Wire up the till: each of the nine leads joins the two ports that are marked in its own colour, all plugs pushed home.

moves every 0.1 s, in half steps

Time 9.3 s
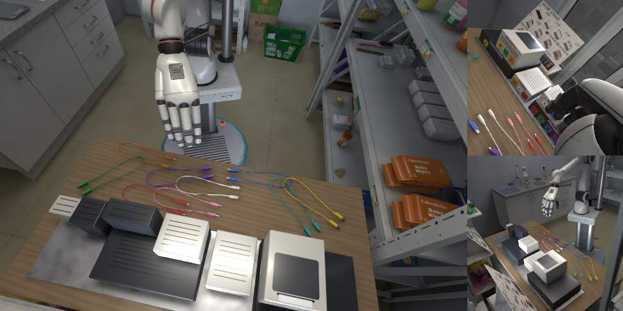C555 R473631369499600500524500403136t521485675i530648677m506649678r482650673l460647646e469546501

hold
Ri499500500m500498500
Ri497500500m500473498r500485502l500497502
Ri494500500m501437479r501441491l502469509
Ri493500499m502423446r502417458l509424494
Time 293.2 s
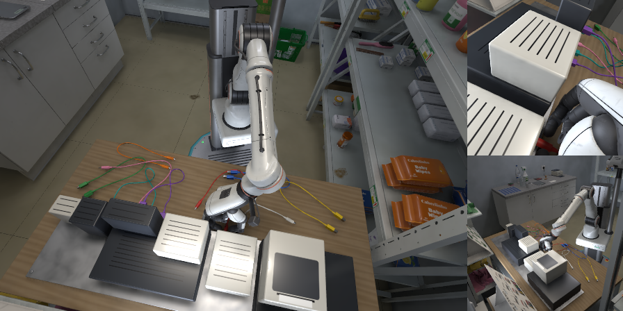C555 R503695306515595472404521518010t524545655i525589657m509562603r486557590l469556580e520595421

R499496506i500499499m500500502r500500503l501500502
R498480516499500498500r500500503l500500502
R494464531496500501500m500501501r500500502l500500503
R485458549493506504500
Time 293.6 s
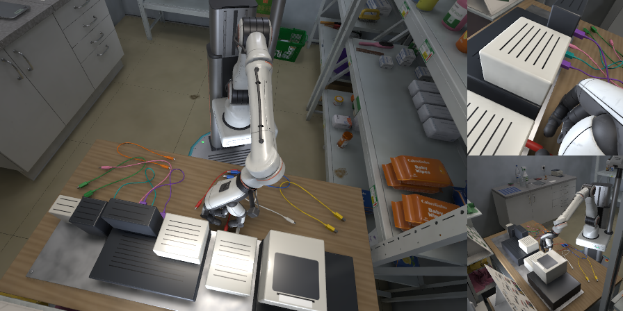C555 R502690311515594470404521518009t524545655i525589656m509562605r486557593l469556583e520593426

R476466564494514506500
R470482570495522511500
R466496571496526515500
R463508568495526518500
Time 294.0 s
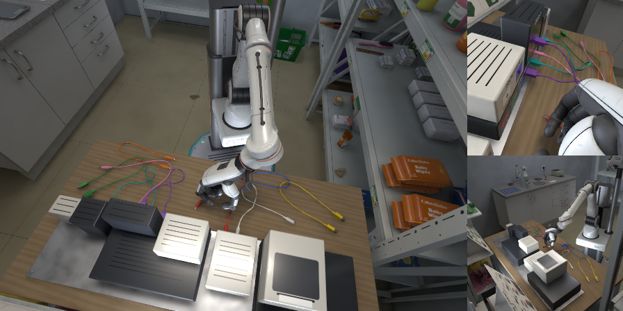C555 R495687325502593464406514532009t524545655i525589656m509562605r486557594l469556584e519589438

R464512565496526519500l501499500
R462518566498524518500
R463524563498522518500
R472530545503516515500
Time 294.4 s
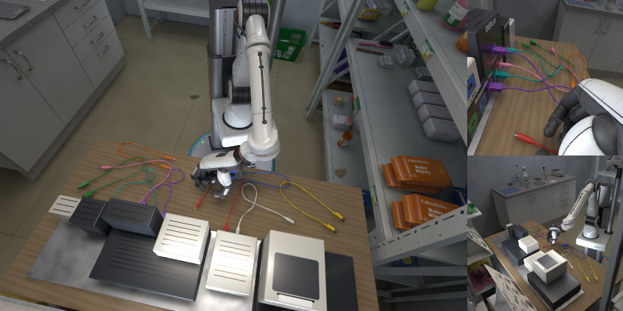C555 R487690337485591462411505545009t524545655i525589656m509562605r486557594l470555584e519588444

R487532521507508507500
R496522505507502503500
R498508501
hold
hold
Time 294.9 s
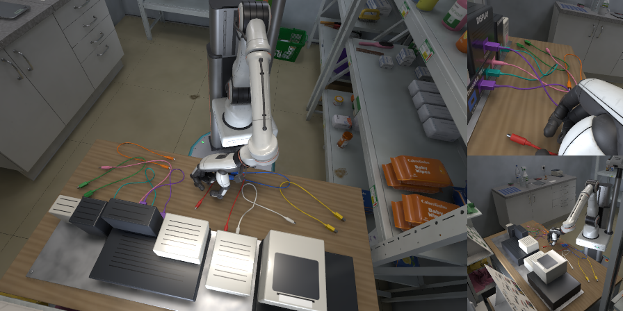C555 R485695340481592465412500548009t524545655i525589656m509562605r486557594l470555584e520588441

R487502487
R475504473
R467514462
R468522463
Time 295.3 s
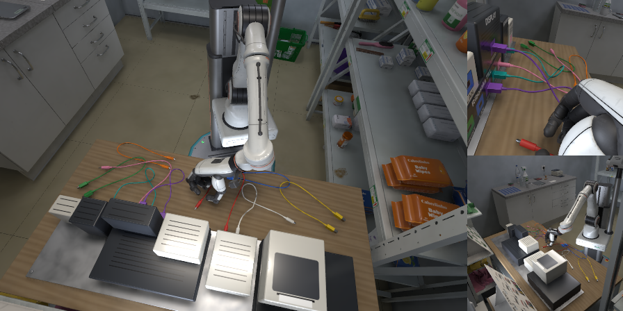C555 R481696335481592466412500548009t524545655i525589656m509562605r486557594l470555584e519590436

R479532476500500500500
R491532494
R498524501
R499512503
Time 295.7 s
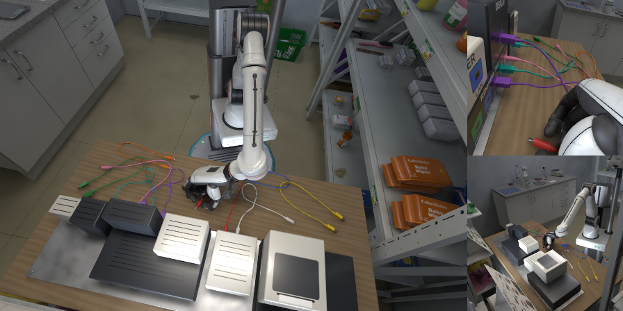C555 R478703332481592466412500548009t524545655i525589656m509562605r486557594l470555584e519592430

R501504502
R501502502
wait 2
Rt500504500i500495500
hold
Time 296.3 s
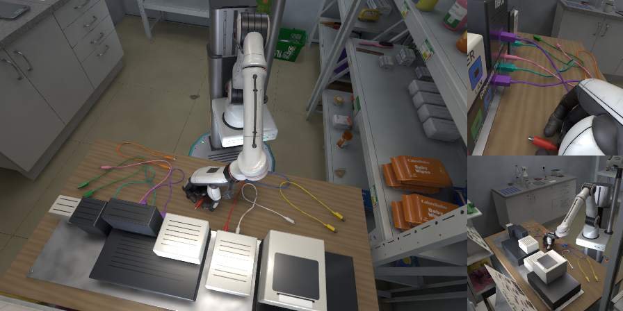C555 R478704332481592466412500548008t524546654i525588656m509562605r486557594l470555584e519592430

Rt500504500
Rt500503500i501495500
hold
Rt500503500i501495500
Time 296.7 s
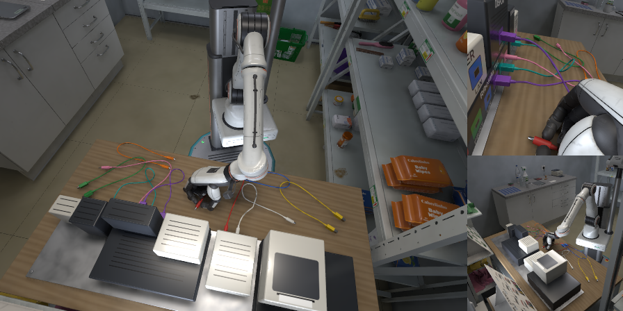C555 R478704332481592466412500548000t525550654i526581656m509562605r486557594l470555584e519592429

Ri500495500
Rt500503500i499500500
Rt500501499i500498499
Rt500507497i501493496m500500496r500501497l500501497
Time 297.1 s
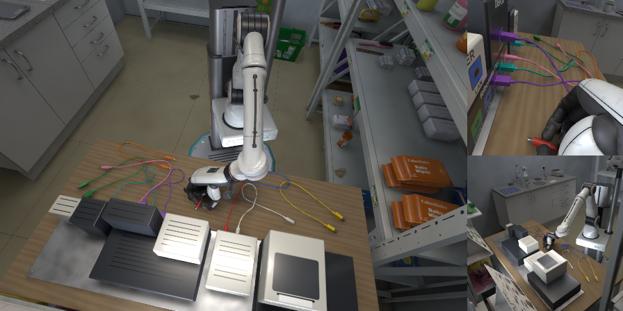C555 R478704332481592466412500548000t525552654i526580657m509562605r486557594l470555584e519592429

Rt501511494i503487493r500500496l501500496
Rt501513494m500500495r500500496l501501496
Rt501512495m500500495r500500496l501501496
Rt500508497i500493497r500500496
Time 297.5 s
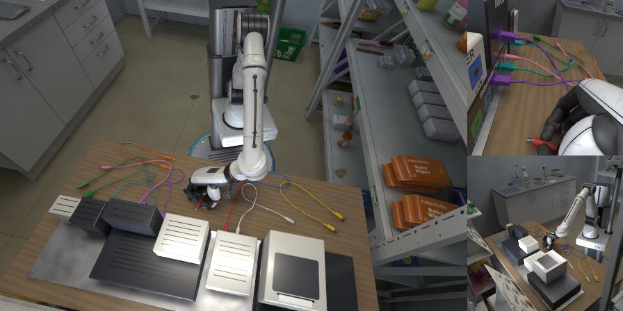C555 R478704332481592466412500548000t525552654i527578656m509562600r486557589l470556580e519592429

Ri500492496m500500496r500501496l500501497
Rt501510496i501491496m500500496r500501496l500501497
Rt501512495i502489495m500500496r500501496l500501497
R499486503t503519490i504483490m500500496r500501496l500501497
